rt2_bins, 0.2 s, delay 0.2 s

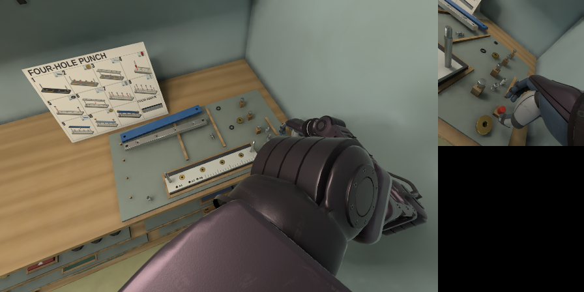R 170 -536 65, 4 9 -99, 90 -44 0, 33, tips 13 17 105, 20 62 106, 5 62 105, -9 34 55, -18 33 50. Base. Head -48 60. Camera 93 -53 718, 33 -37 -87, -75 -67 0

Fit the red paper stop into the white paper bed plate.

0 128 128 120 128 128 128 214 128 125 128 128 133 128 128 131 128 128 128 128 128 128 128 128 128 128 128 128
